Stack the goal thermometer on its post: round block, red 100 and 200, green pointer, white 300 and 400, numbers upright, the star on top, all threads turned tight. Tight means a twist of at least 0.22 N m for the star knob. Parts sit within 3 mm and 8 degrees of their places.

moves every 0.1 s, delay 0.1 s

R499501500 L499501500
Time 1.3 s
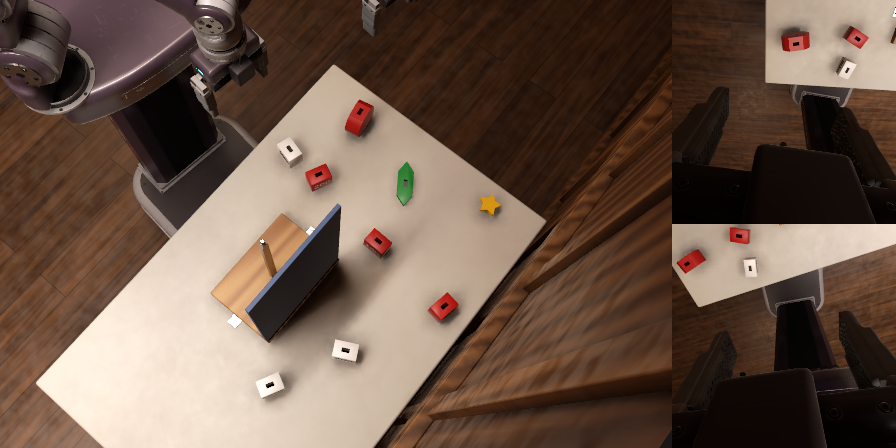C572 R466745386501600499428500430094e410647391 L530759433501600500429500430094e486651449

R496504495 L499505501499502499500
R491510487 L500511501498505498497
R486516477 L500520502496509497500
R481521469 L499527502494513496500
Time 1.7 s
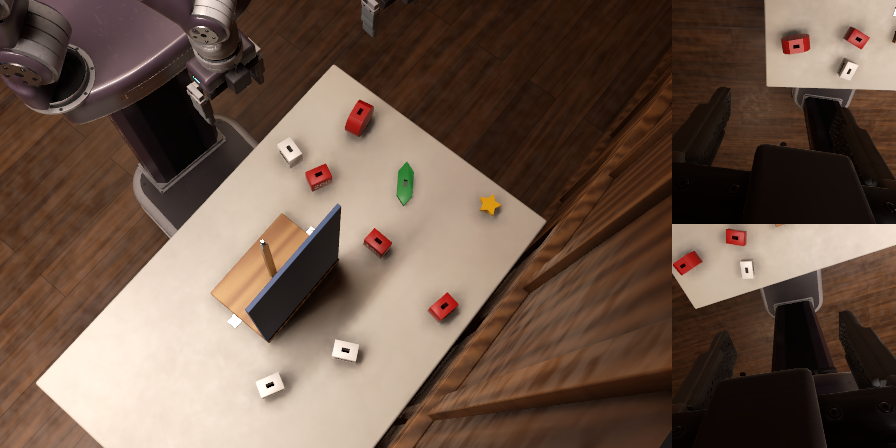C572 R464748382500600499428500430094e410647390 L530762433502600497425500434091e487652449

R478524463 L499531502492516495500
R476526461 L499532503492516495495
R475527461 L499533504492516495500
R475527461 L498535504492516495500
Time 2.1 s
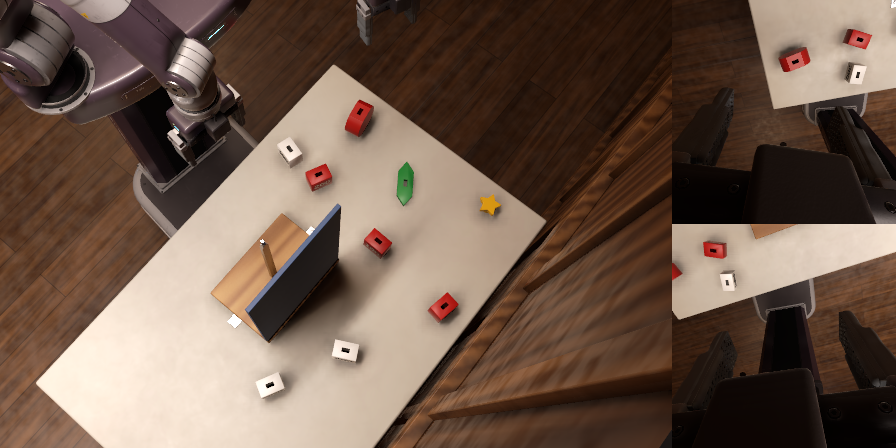C572 R454759365500600500428500430094e413650383 L530777435507598484411499454086e495659451

R475526460 L498536504492516496500
R475526460 L498536503491516497495
R476526461 L498536502490516497500
R476527461 L498537502490516497497
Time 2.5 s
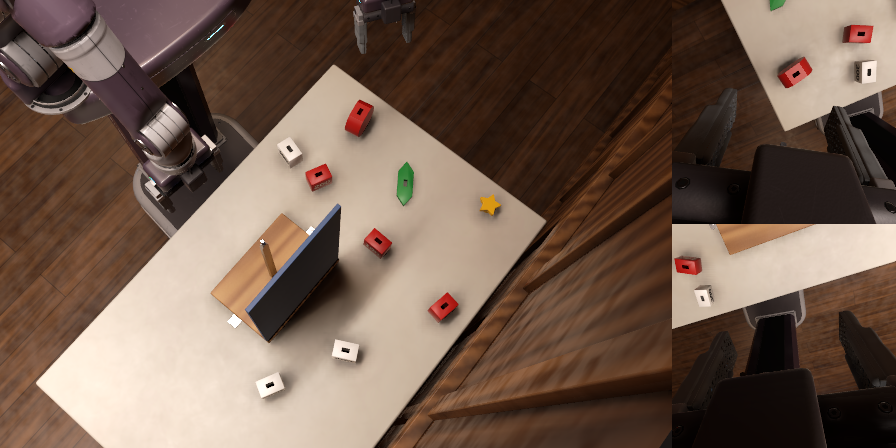C572 R444770349500600501429501430094e416654372 L530792436507595471403499476081e498675456

R476526461 L497539503490516498500
R477525462 L497540503490516498497
R481521468 L497541502490516499500
R485517476499500500500 L496542502490516500497
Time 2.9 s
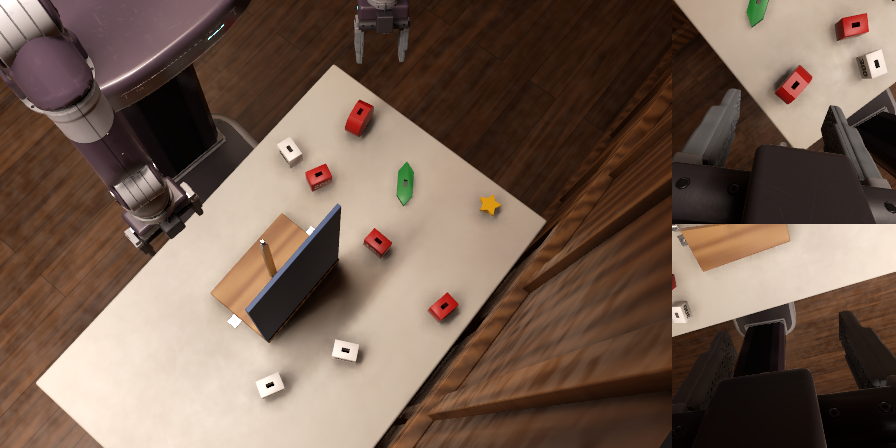C572 R436779335500600501429501430094e417659361 L529806437502591458400500496075e502688460

R490511484 L496544503490515500500
R494507490 L496546504490515501496
R496504494 L496548504490515501500
L496549504490515502497
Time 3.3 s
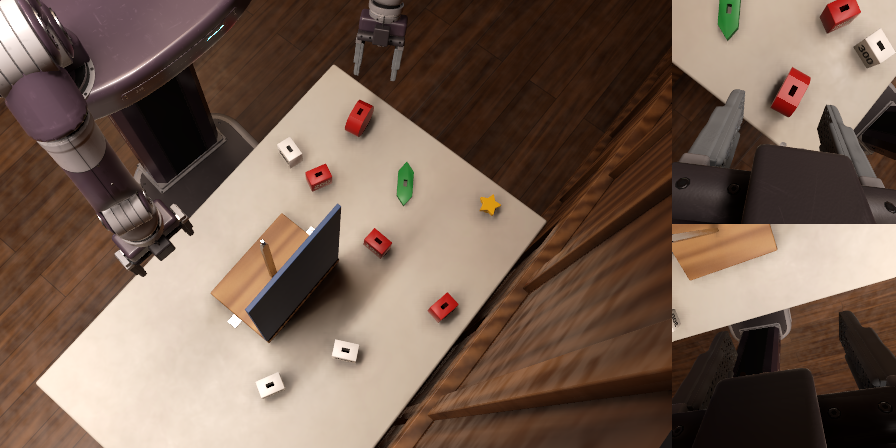C572 R432783328501600500429500430094e416664354 L528827438488583445402500521068e512715467

L496548504490515503500
L496547504491515503500
L496540504492512502500
L496531504494509502500
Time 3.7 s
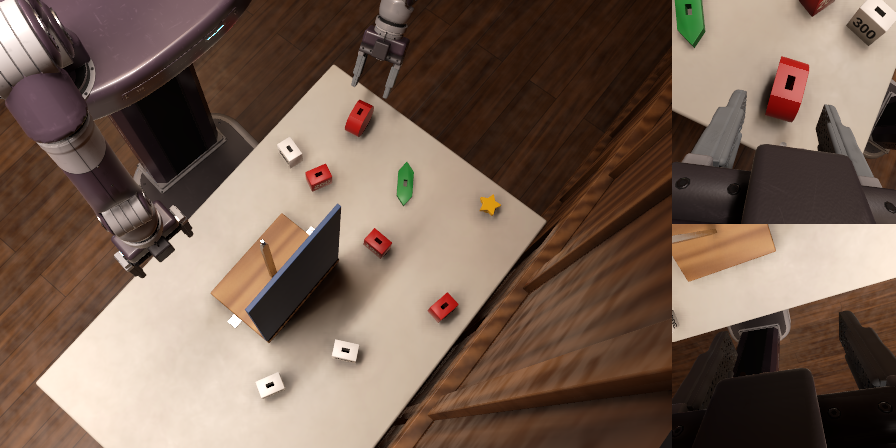C572 R432783328500600500429500430094e416664354 L527844440474575439408500539065e517735470

Re500500499 L497522503497506501500e507526503
Re500499499 L498515502499504501497e510513502
L499508501499502500497e507505501
Le504501501
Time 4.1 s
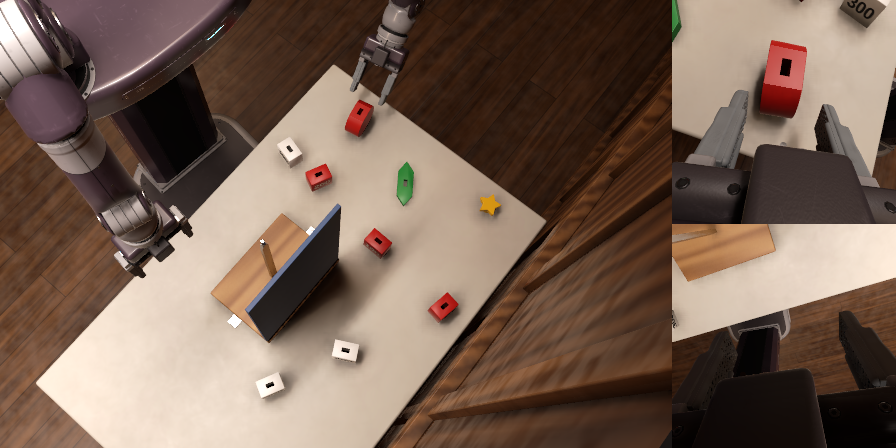C572 R432783328500600500429500430094e416664354 L526852441467571437411500546062e520749472

hold
L500500500
hold
hold
hold
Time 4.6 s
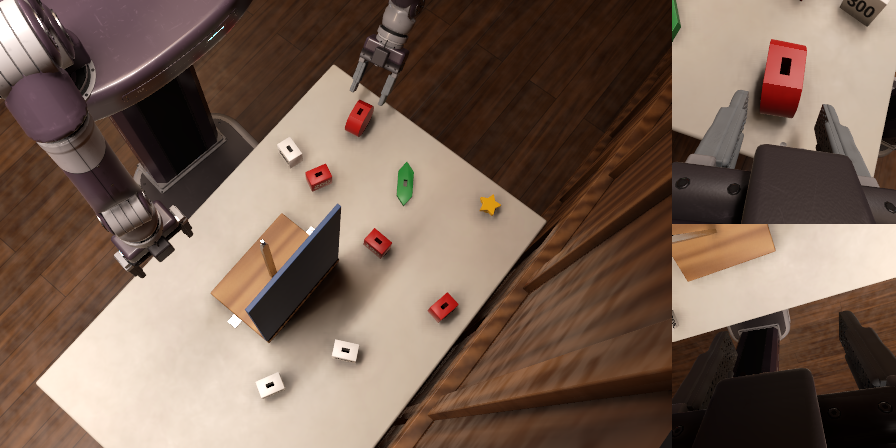C572 R432783328500600500429500430094e416664354 L526852441467571437411500546062e520748472

hold
hold
R499502500 L499502500
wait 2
L499502499
L497507493
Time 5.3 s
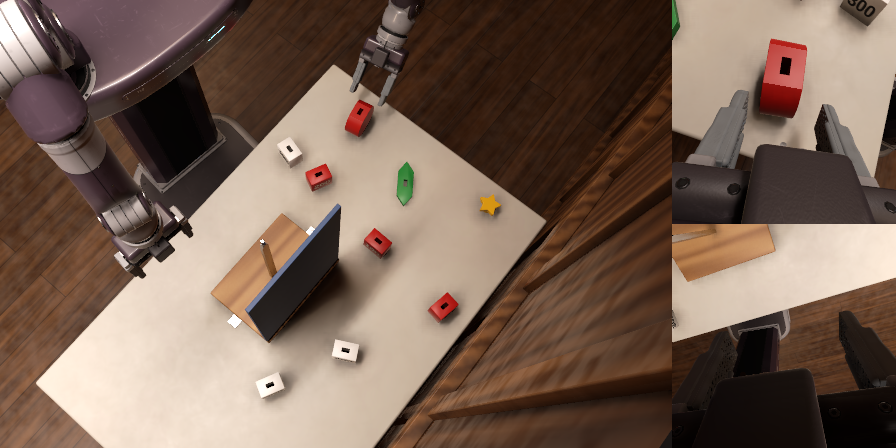C572 R432783328500600500429500430094e416664354 L526853440467571437411500546062e520749472

L494514486
L491519480
L490521478500500500495
L491519482
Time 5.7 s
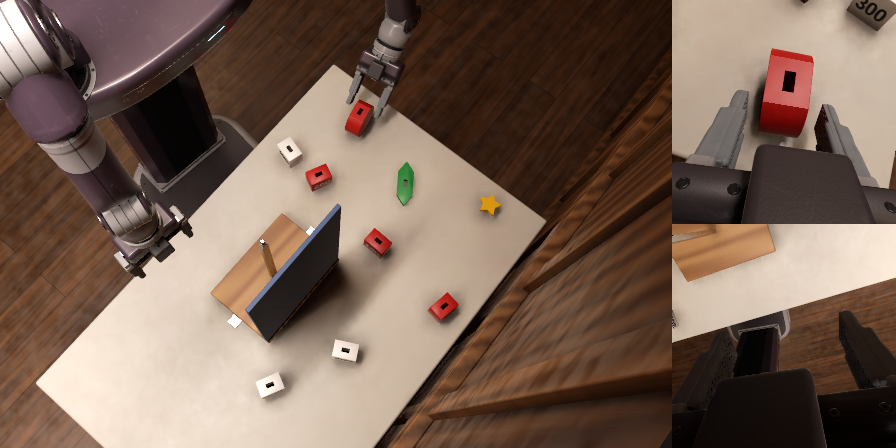C572 R432783328500600500429500430094e416664354 L523860433467571437412500547057e519755467

L493515487500500500496
L495511491
L496507495
L497504498
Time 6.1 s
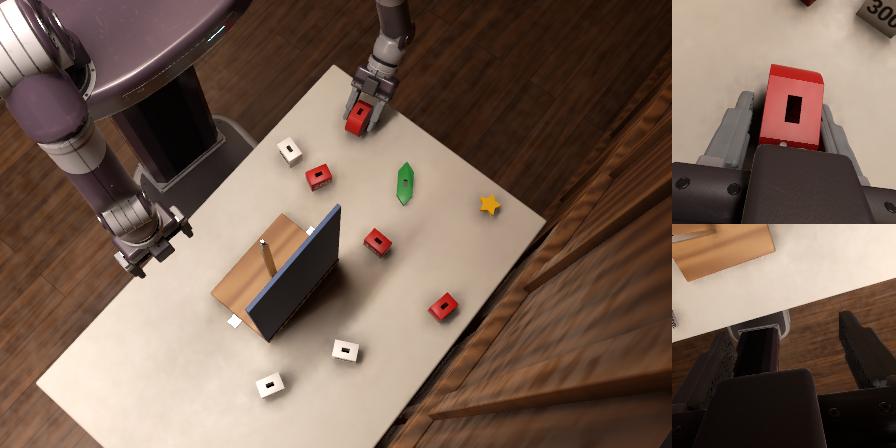C572 R432783328500600500429500430094e416664354 L521864428467570437412500547053e517760464

L499502499
hold
L500501500500500500493
hold
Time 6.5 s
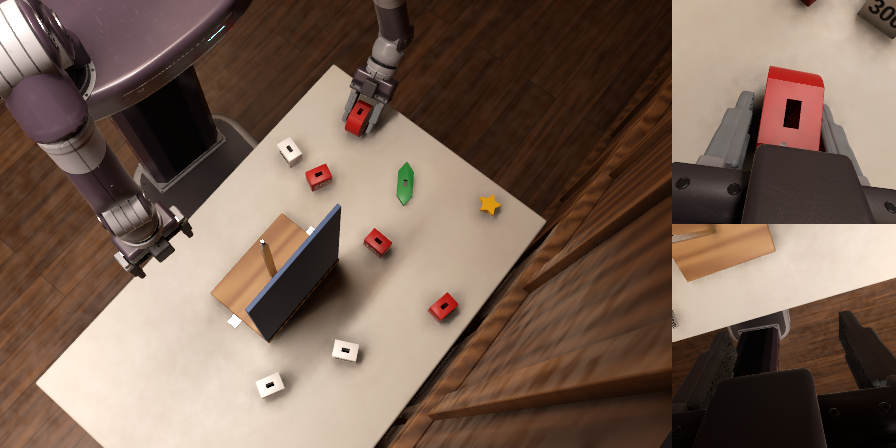C572 R432783328500600500429500430094e416664354 L521865428467570437412500547048e517760463

L500500500500500500493
hold
L499501500500500500493
hold
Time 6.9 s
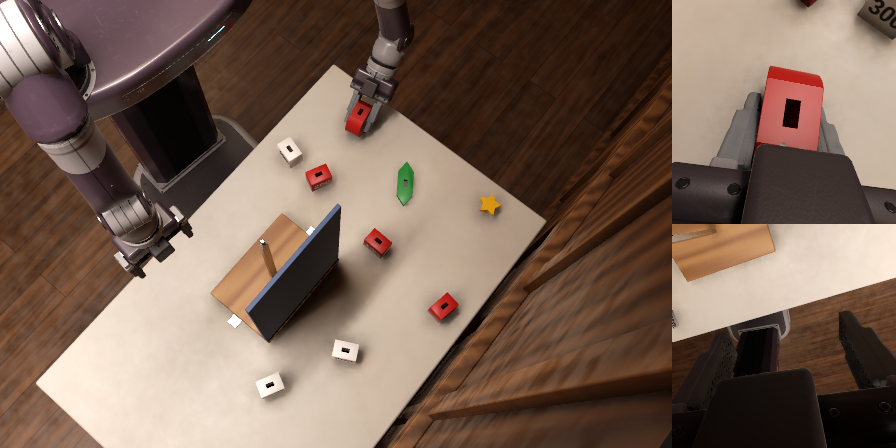C572 R432783328500600500429500430094e416664354 L521864428467570437412500547041e517760463

L499501501500500500493
hold
hold
hold
L500490500
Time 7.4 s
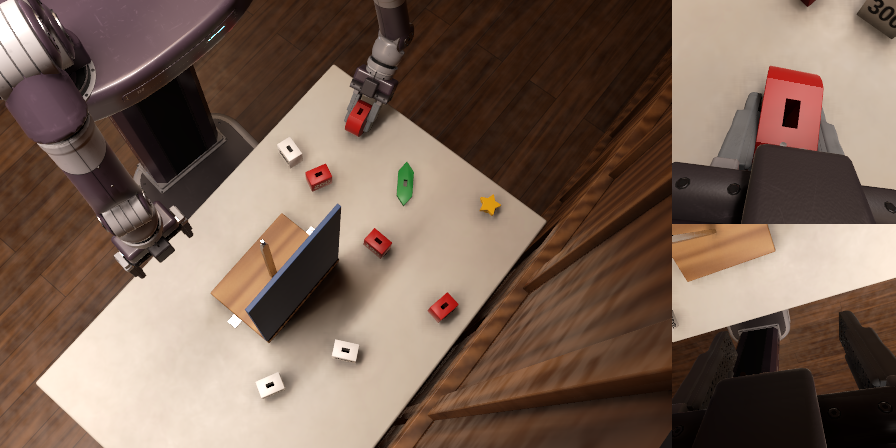C572 R432783328500600500429500430094e416664354 L521864428467570437412500547040e517760464

L500477499
L499463496500501500500
L496454492500502500500
L494450486500503500500
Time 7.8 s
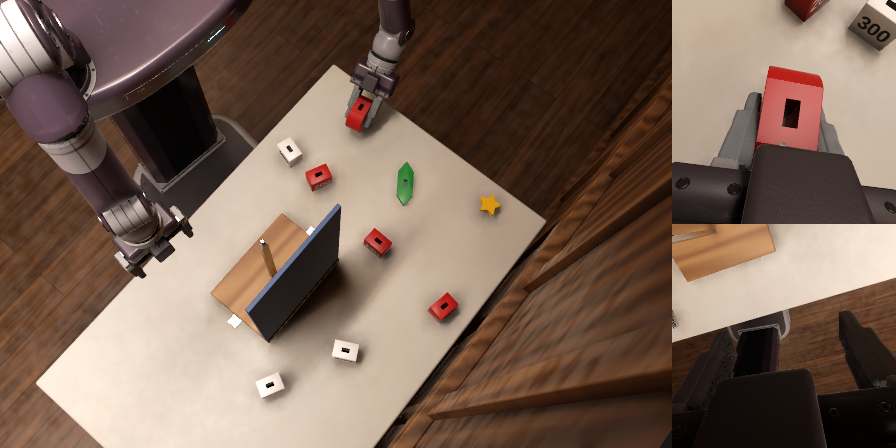C572 R432783328500600500429500430094e416664354 L520853427467571438412500547040e520744462

L491451479499503501500
L489454471499503501500
L487459466499503501500
L486462463
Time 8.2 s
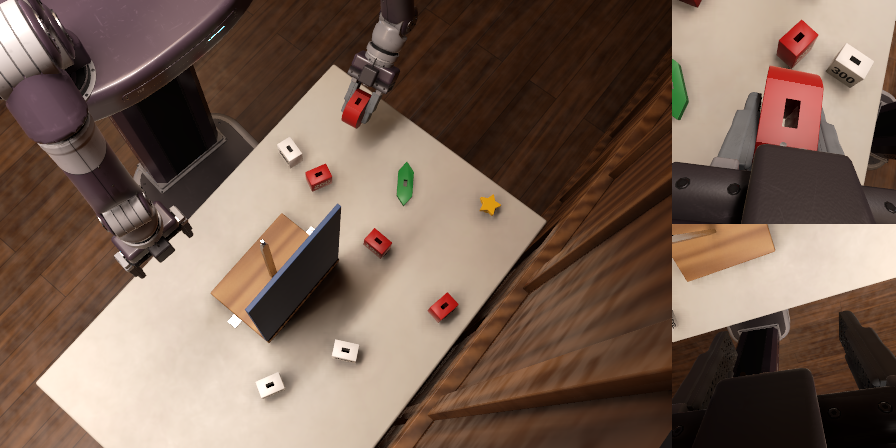C572 R432783328500600500429500430094e416664354 L517833417465572440414500550040e518725453

L486463462499502501500
R499501501 L486463462499502501500
L486463462499503500500
L484464461
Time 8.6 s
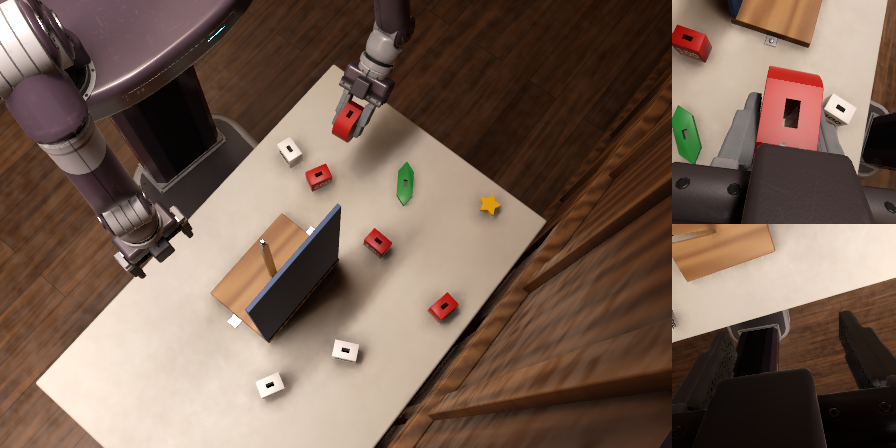C572 R432783328500600500429500430094e416664354 L511818401463571441415500553040e512710441

Re500499500 L483465460499502501500e483469474
L482467459499503501500
L481469458
L479472458499502500500
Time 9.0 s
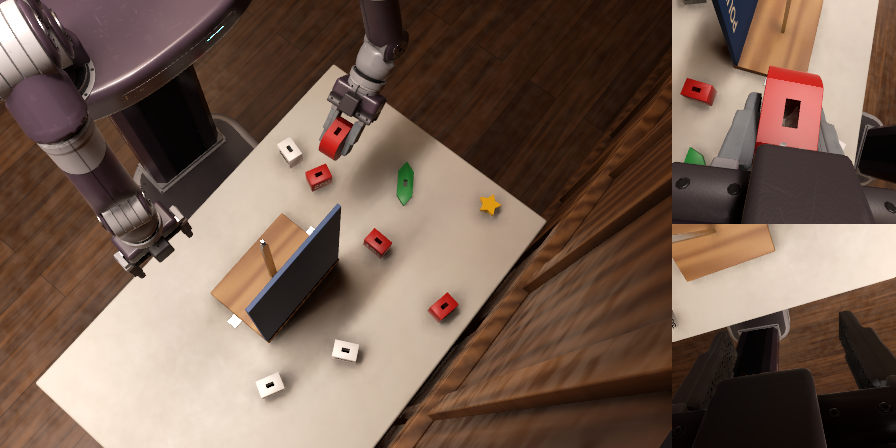C572 R432783328500600500429500430094e416664354 L505805387461571442417500555040e506701433

L477473457499502500500
L474476457499503501500
L473479456
L471484456500502500500
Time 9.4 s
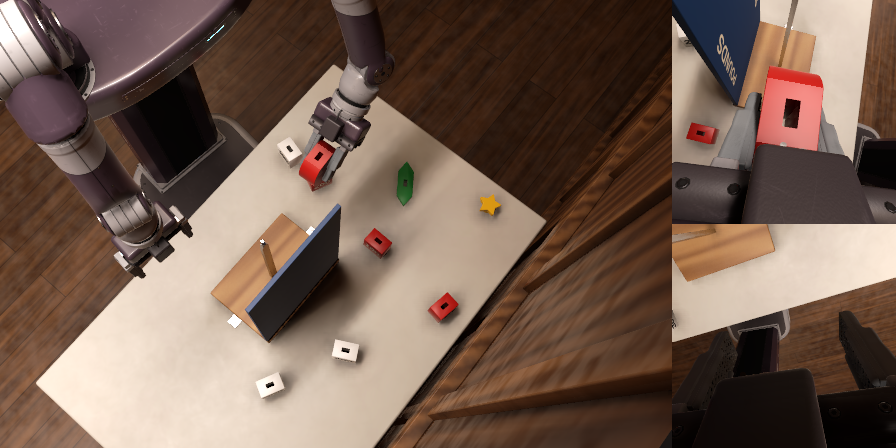C572 R432783328500600500429500430094e416664354 L495793366459571443419500558040e495692422

L469486456500502500500
L467488456499503500500
L468489457
L471491461499502500500
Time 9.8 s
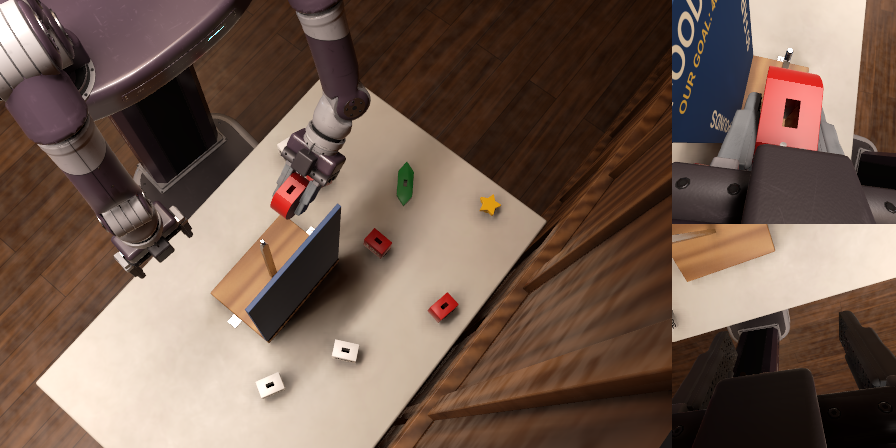C572 R432783328500600500429500430094e416664354 L482787348457571444421500561040e486690413

L475495467
L483502477
L490508487
L495510495
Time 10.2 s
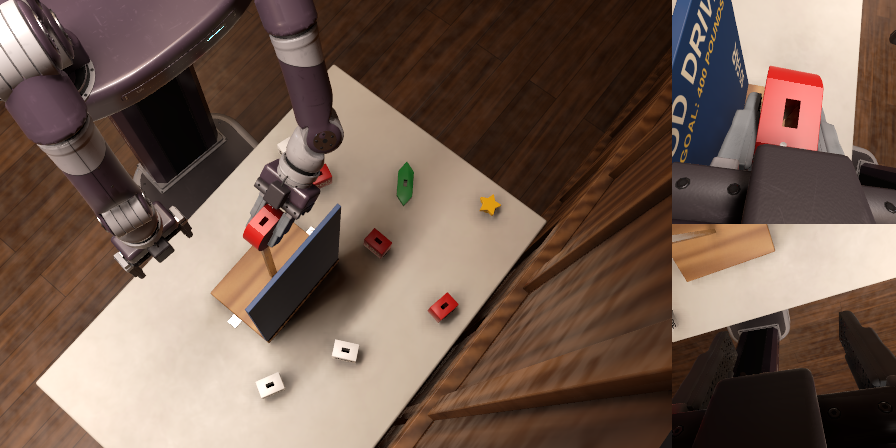C572 R432783328500600500429500430094e416664354 L473786336456571445422500562040e482693407

L498509499
L500506500
hold
hold
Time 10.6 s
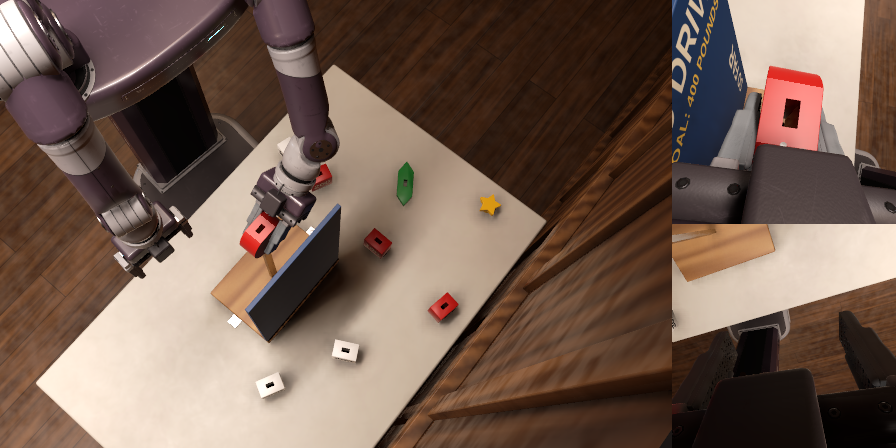C572 R432783328500600500429500430094e416664354 L472789335456571445422500562040e482695406

hold
L497503501498501500500
L495505501497501499500
L496507501497500499500
L498507501
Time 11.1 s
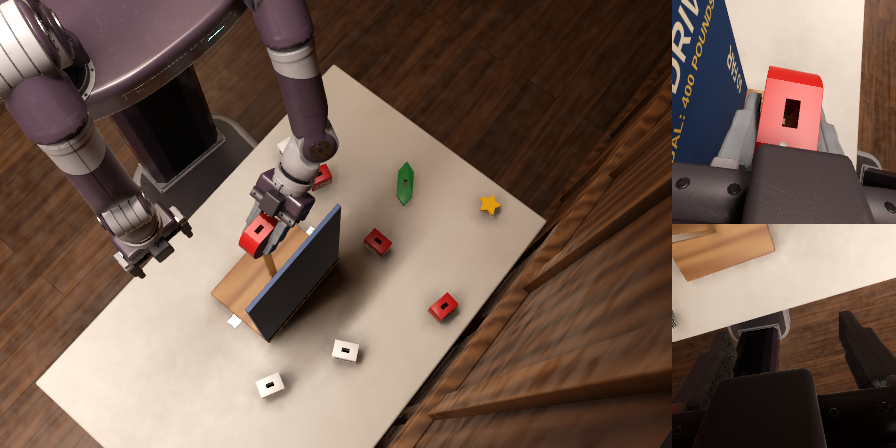C572 R432783328500600500429500430094e416664354 L471791334456570443422502563040e481697406

L499507501
L500506501
hold
hold
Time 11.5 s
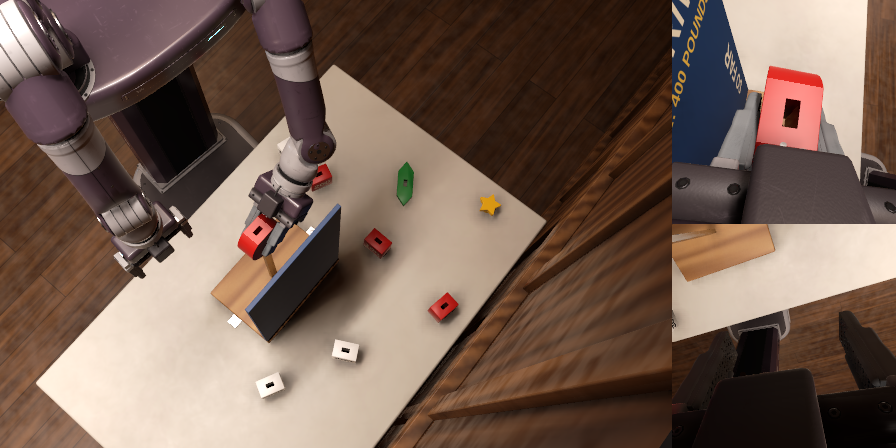C572 R432783328500600500429500430094e416664354 L471793334457569442422503562040e481699406

hold
hold
L499505502
L499510502
L499512502
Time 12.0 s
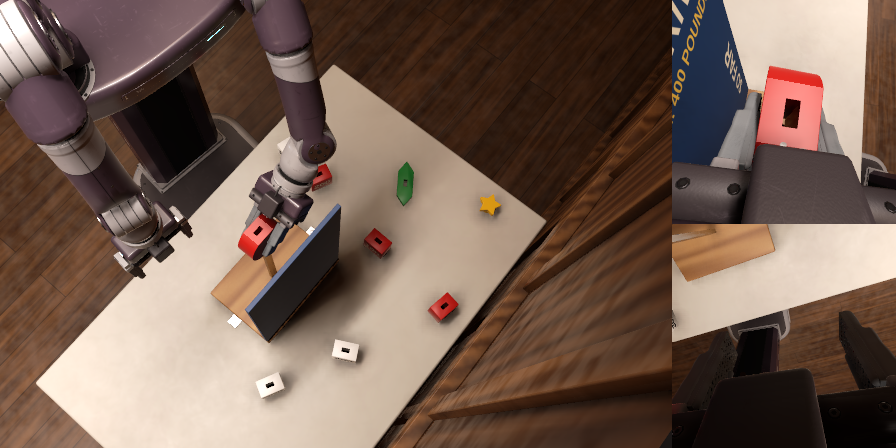C572 R432783328500600500429500430094e416664354 L471795335457569443422503562040e481700406

L499511501
L499507501e502504497
Le502501497
L499501502
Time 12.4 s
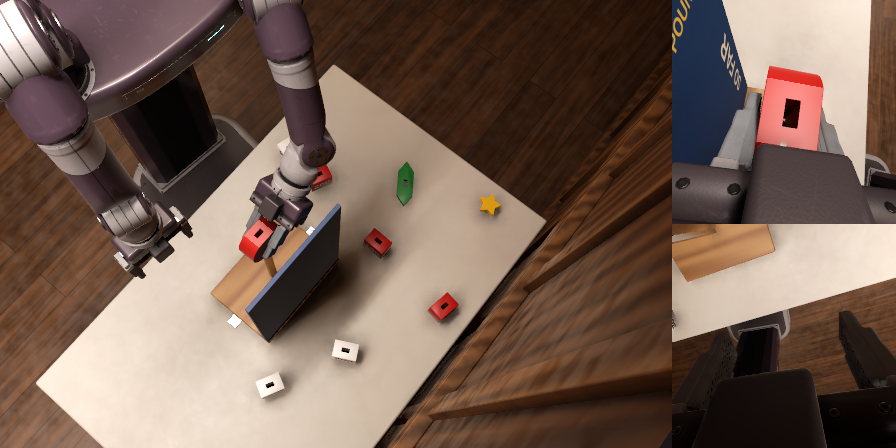C572 R432783328500600500429500430094e416663353 L471798335457569442422503562040e482702404

hold
L499502502
L500511501501500502500
L500522501
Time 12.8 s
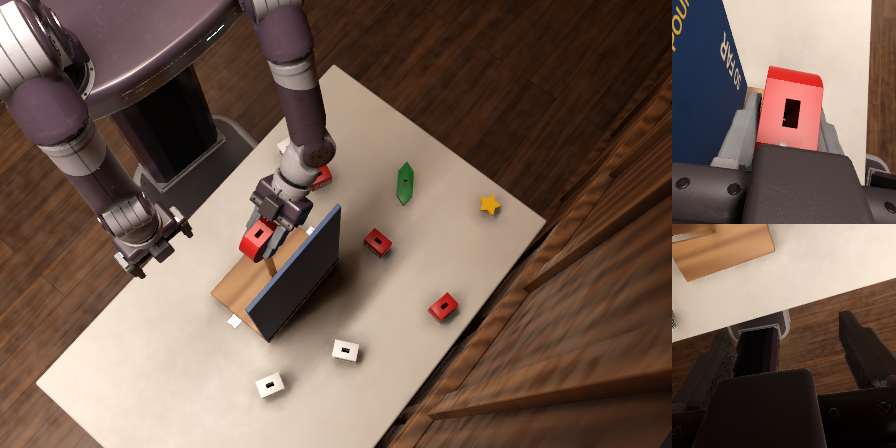C572 R432783328500600500429500430094e416664353 L471800335456569443422502562040e482704404

L500533501501500502500
L500539501
L500544501
L500547502
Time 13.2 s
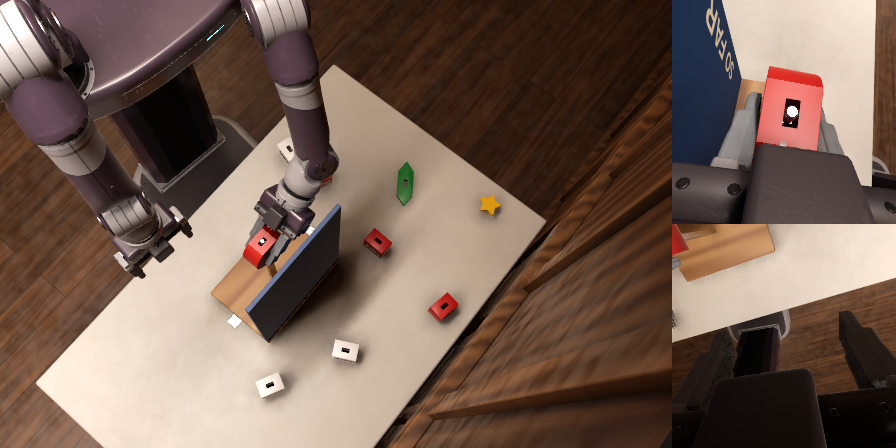C572 R432783328500600500429500430094e416663353 L471815334454569444422500563040e484718401

L500549502
L500550502
Re500500499 L500550502e501545496
L500550502
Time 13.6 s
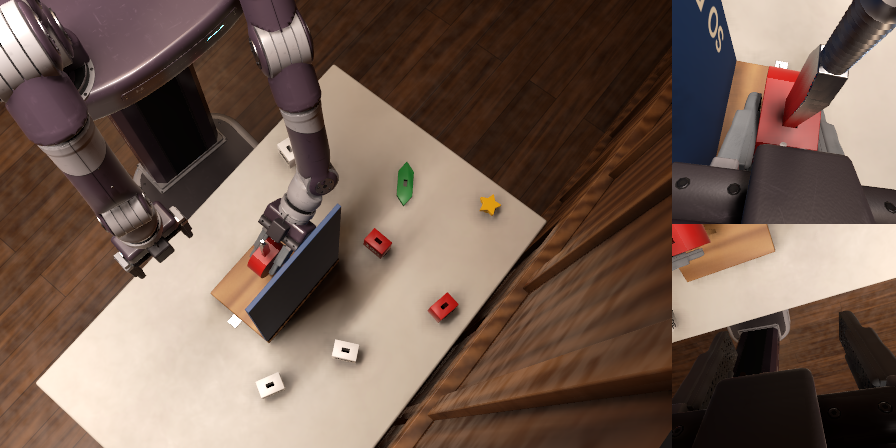C572 R432783328500600500429500430094e416663353 L471835334454569443422500563040e484737399

L500549502
L500547502
L500539502
L500530503
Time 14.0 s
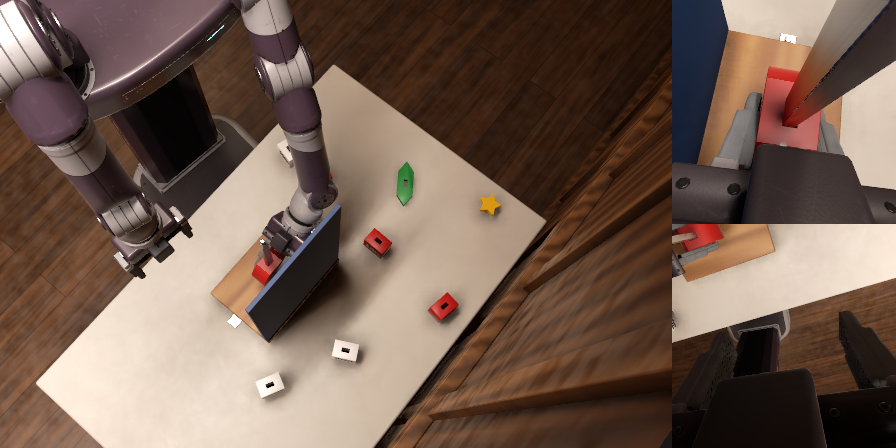C572 R432783328500600500429500430094e416663353 L471854334455569443422500562040e484756401

L499520502
L499513502500500499515
L499507502
hold
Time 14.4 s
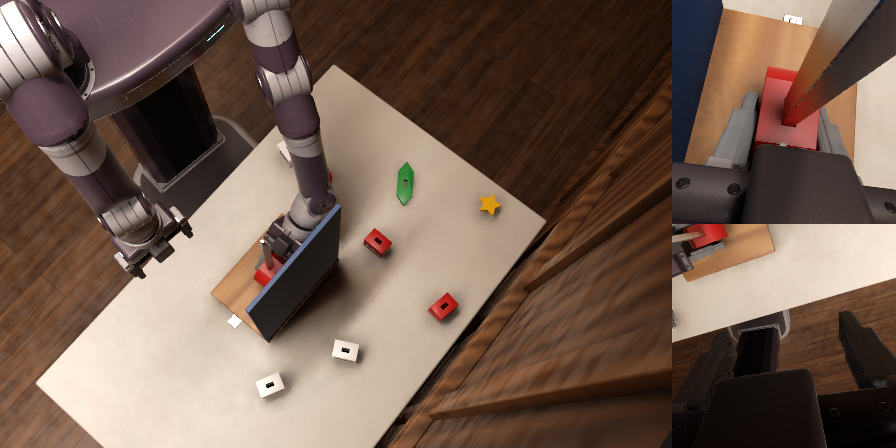C572 R432783328500600500429500430094e416663353 L471860335455569443422500562055e483763402

L500501501500500500500
hold
hold
L506492507
L511484514
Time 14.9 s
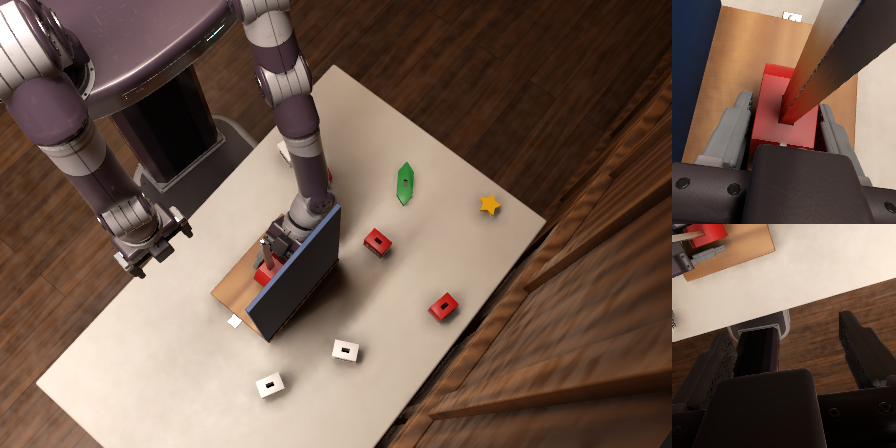C572 R432783328500600500429500430094e416663353 L472859336455569444422500562055e484761403

L513480516500499500500
L512483515501498499500
L511486511504494498500
L510490509506489496500
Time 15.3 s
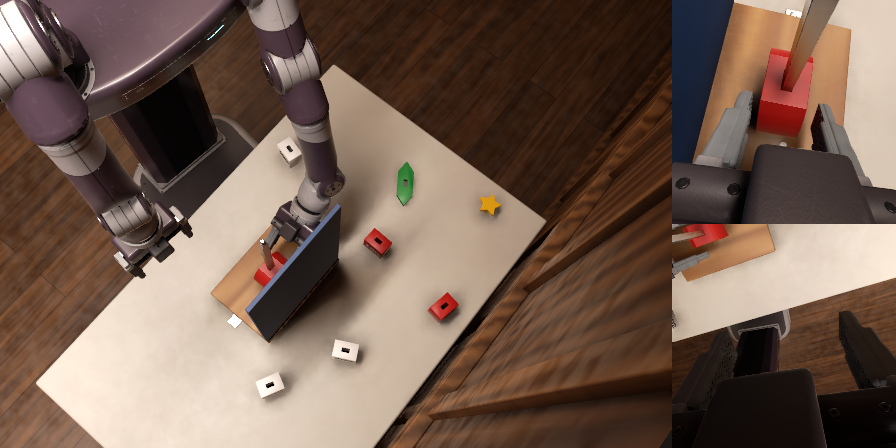C572 R432783328500600500429500430094e416663353 L477851342459571443419500559055e487750404

L510493509507485495500
L511494511508484495500
L512495511509484496500
L512497511510483496503
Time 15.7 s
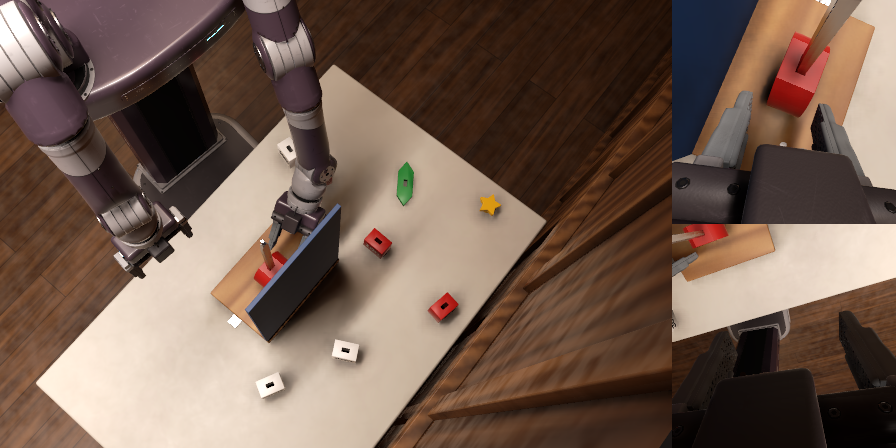C572 R432783328500600500429500430094e416663353 L482848346476579444408500539055e484741405

L512499511510483496500
L511500511510484496500
L512502512510484497500
L512503512510483498500
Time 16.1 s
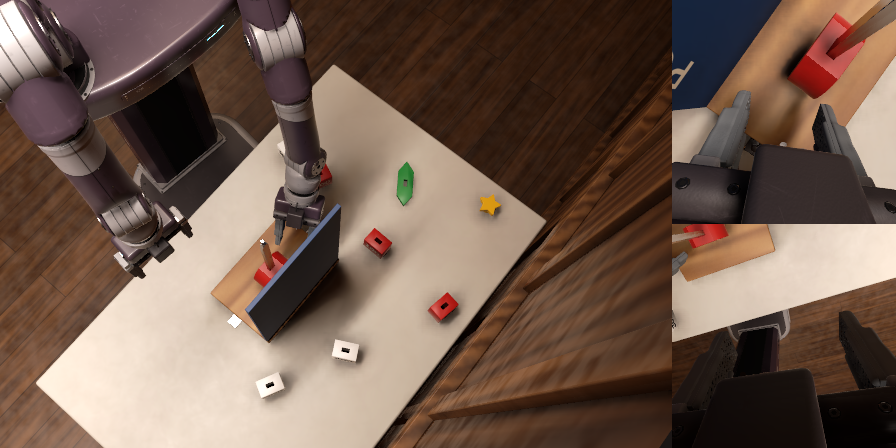C572 R432783328500600500429500430094e416663353 L487848350492588452401500516058e481736405

L512505512510483499500
L511507512510483499500
L511509512510483500500
L511510512509484500500
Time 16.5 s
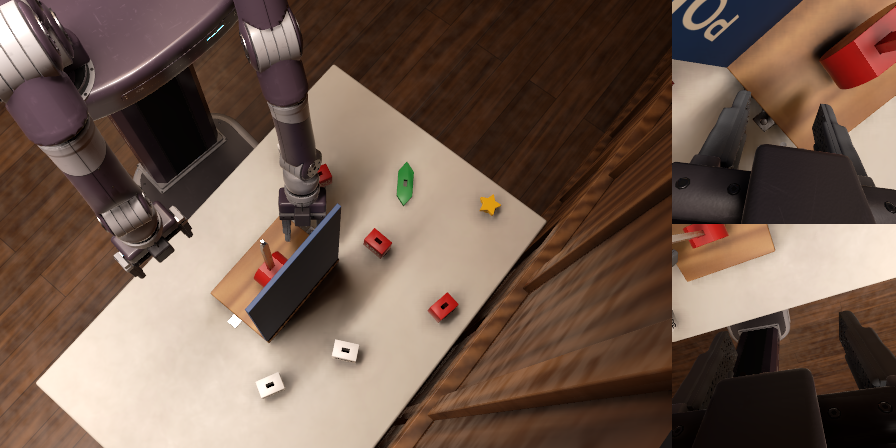C572 R432783328500600500429500430094e416663353 L491850355503594465400500491058e480734402

L512510512509484501500
L511511513509483501500
L512512513508482502500
L514511512506482501503
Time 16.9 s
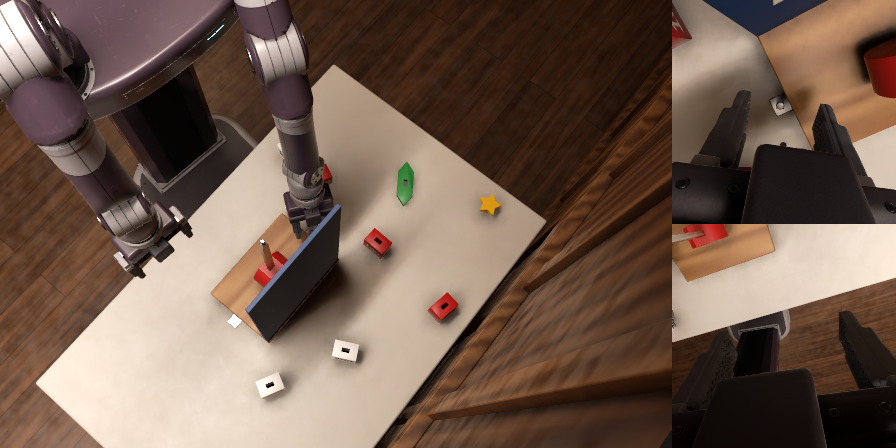C572 R432783328500600500429500430094e416663353 L496855361507597478406500467058e484735396

L517509510503482500500
L519508508499481499500
L522506506494482497500
L523503504491485494500
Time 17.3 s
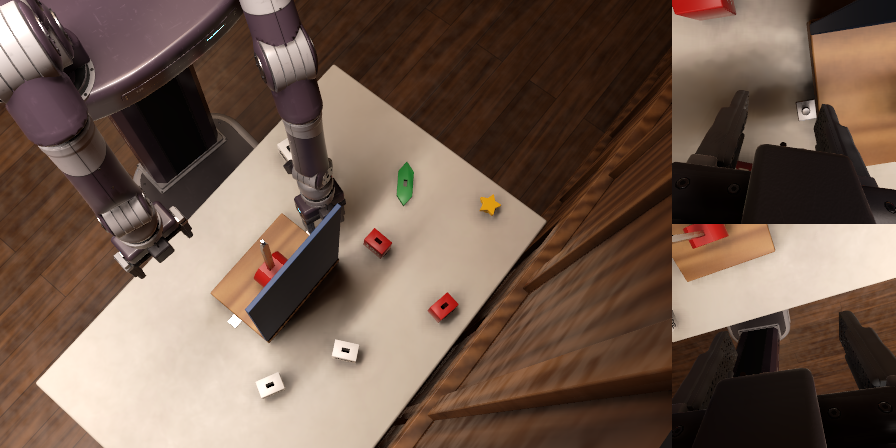C572 R432783328500600500429500430094e416663353 L504858364513597480418500443061e486739400

L520500502491488492500
L517498500491491492500
L516498499491493492500
L514498499492495492500
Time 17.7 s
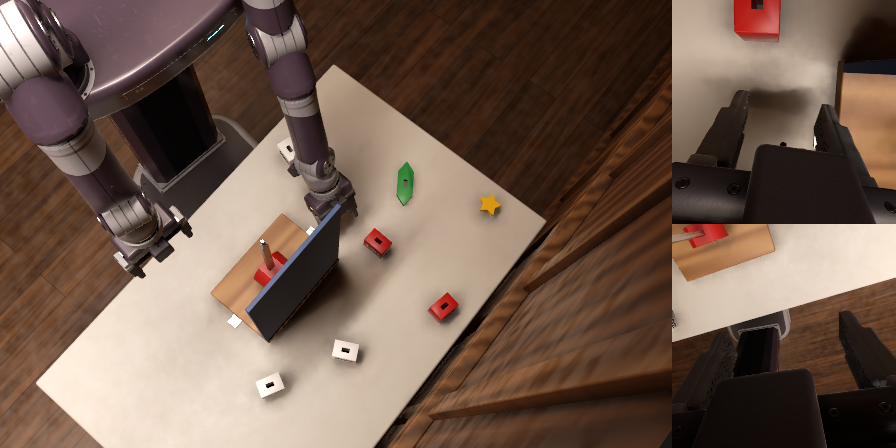C572 R432783328500600500429500430094e416663353 L512858365527592471427500432061e480747415

L511498499492496492500
L509498498493496493500
L511497497492496492500e499501500
L514495497490496490500e499503501
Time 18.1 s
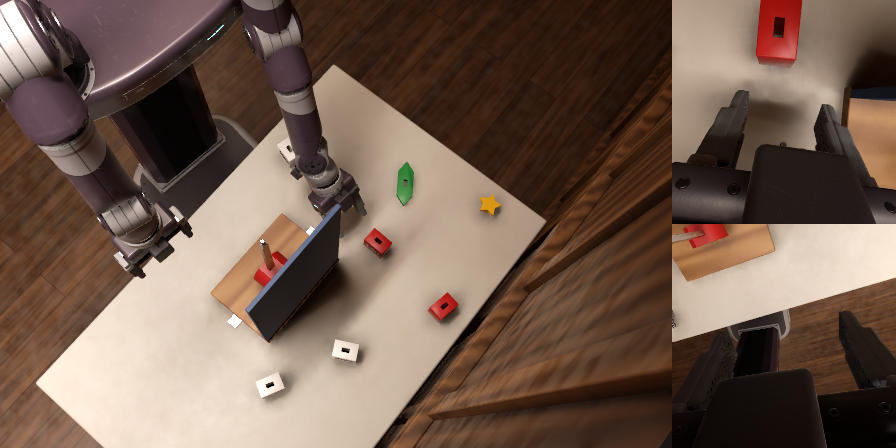C572 R432783328500600500429500430094e416663353 L517856364539585465431501427061e479749417

L515494496488496489500e498506503
Re499500501 L512495496490497490500e498507502
L509496498493498492500e499505500
L506497499495499495500e500502499
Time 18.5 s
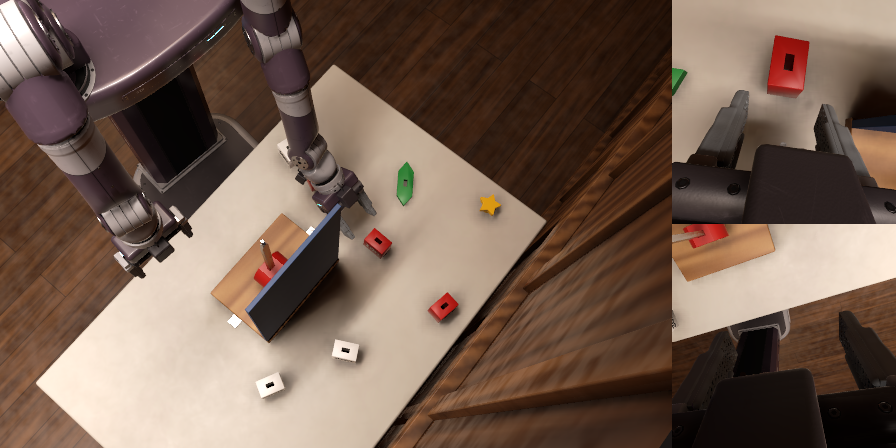C572 R432783328500600500429500430094e416663353 L522854363552573456435500424061e478751417

L503499500497499497500e500501499
hold
hold
hold
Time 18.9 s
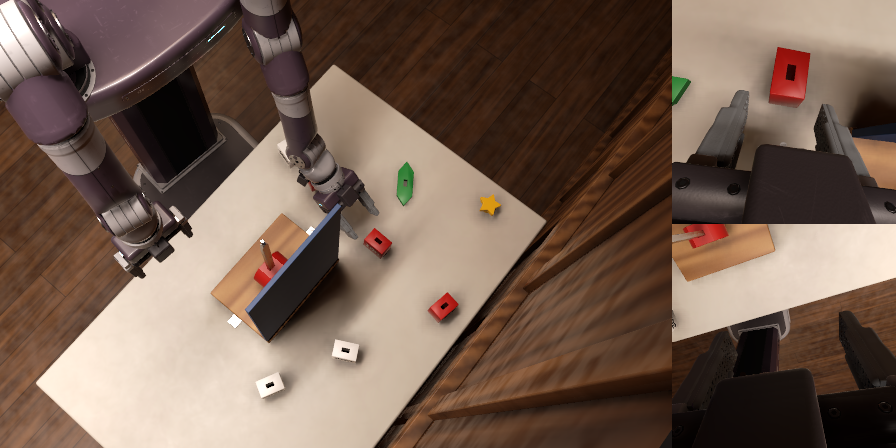C572 R432783328500600500429500430094e416664354 L523853362554571454435500424061e478752417

Re500499499 L506507494e505506494
L512514488
L517519484
L518520482500501500496
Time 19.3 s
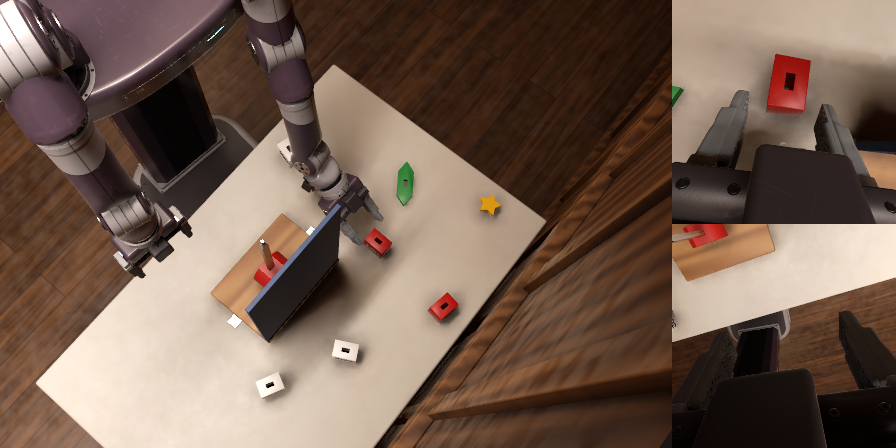C572 R432783328500600500429500430094e416663353 L528858358554571454435500424061e481757414

L515518485
L511514490500500500494
L507510493
L504507496
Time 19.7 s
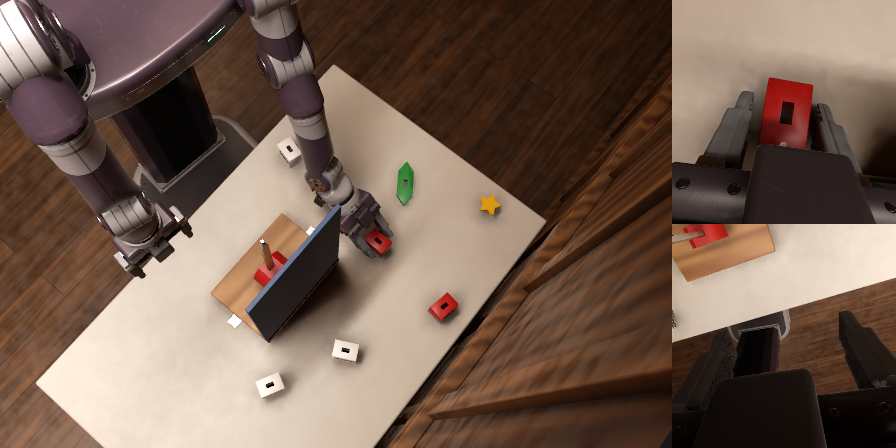C572 R432783328500600500429500430094e416663353 L533864353554571454435500424054e484766412

Re500500499 L502504498e508496488
Le507493489
hold
L500501501500500500493
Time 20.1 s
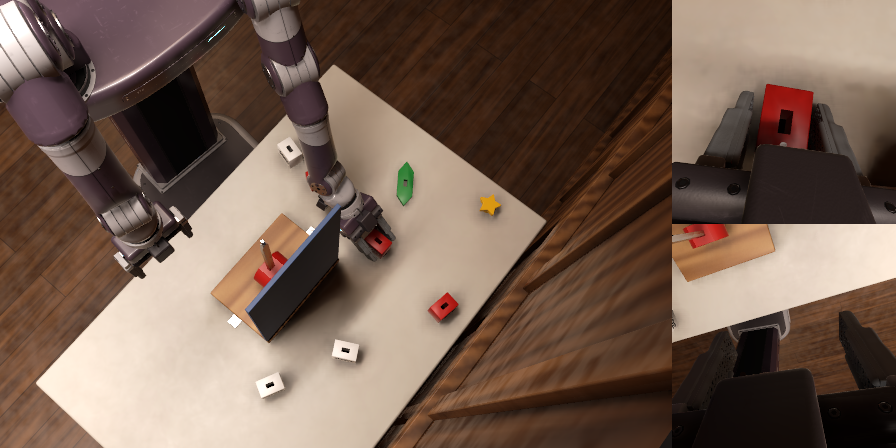C572 R432783328500600500429500430094e416663353 L534865352554571454435500424054e486765409

hold
L500501501500500500493
hold
L499501501500500500493
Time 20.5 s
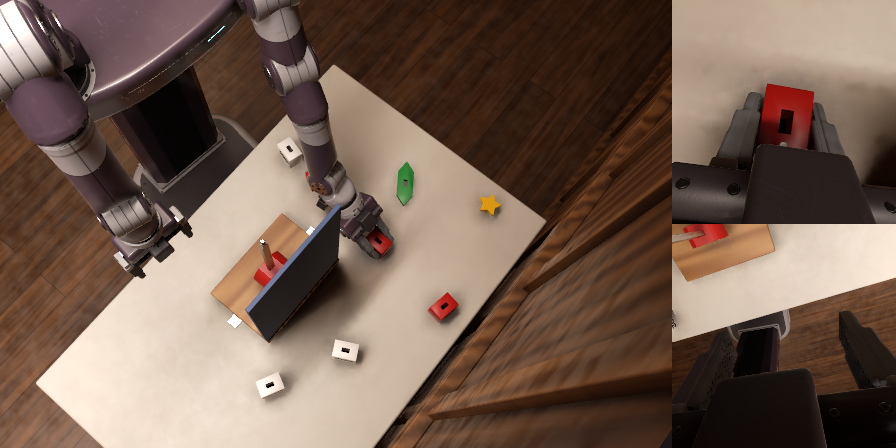C572 R432783328500600500429500430094e416663353 L534865352554571454435500424042e486765410

hold
hold
hold
L500489500500502500493
L499477499500505500500
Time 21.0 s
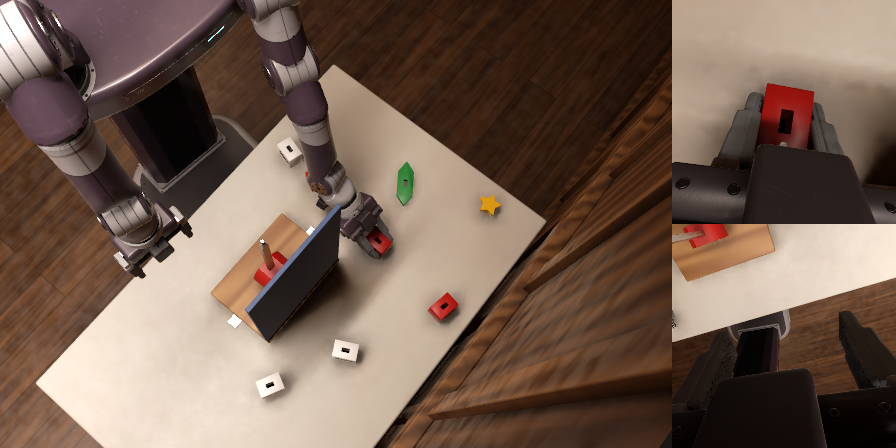C572 R432783328500600500429500430094e416663353 L534865353554571454435500424040e486763410

L497463499499510500500
L493457502499515500500
L489452504500518500500
Re500499500 L485453508500519500500e506448513
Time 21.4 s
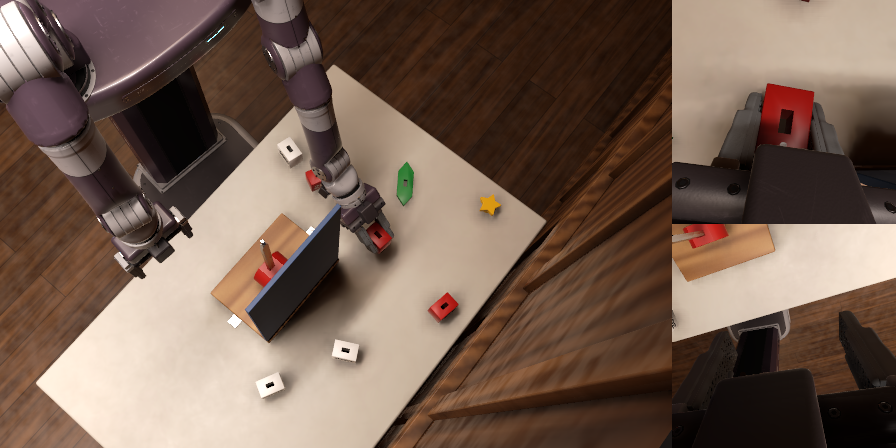C572 R432783328500600500429500430094e416663353 L532849353546571446423500436040e488746414

Re500499501 L481454511500519500500e507447511
L476457514500519501500
L472458517500520501500
L470459519499520501500
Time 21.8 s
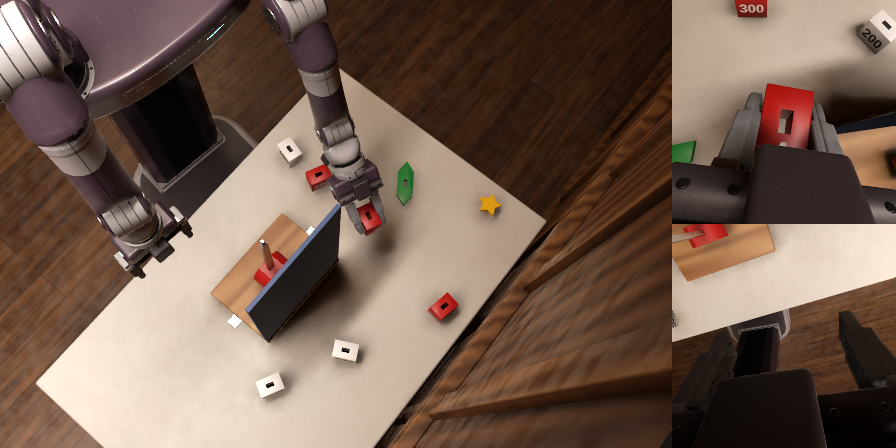C572 R432783328500600500429500430094e416663353 L523830358530571436409501458040e489724419

L470460517499520501500
L469461514500520501500
L469463509500520501500
L468465505499520501500
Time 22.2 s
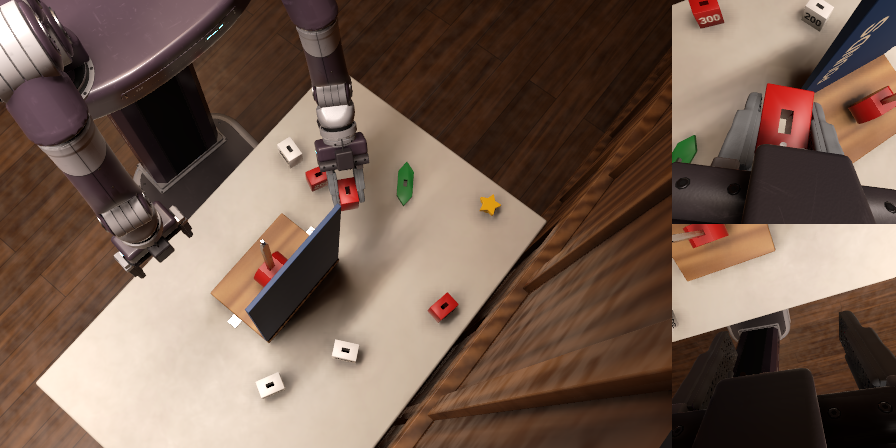C572 R432783328500600500429500430094e416663353 L511813365511571431401501485040e488707425

L468468498499520501500
L468470492500520500500
L467473485500520500500
L467476479500520501500
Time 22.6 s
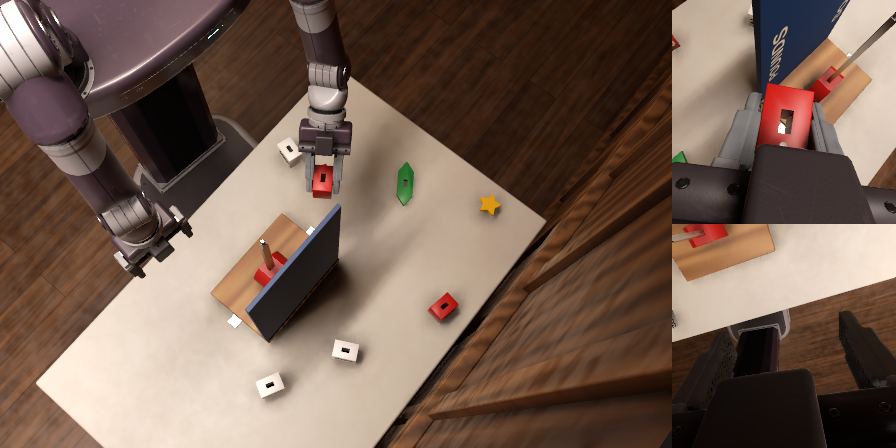C572 R432783328500600500429500430094e416663353 L497800363492571430401501512040e485695425

L467479472500520501500
L467481467499520501500
L467483463499520501500
L467484461499519501500
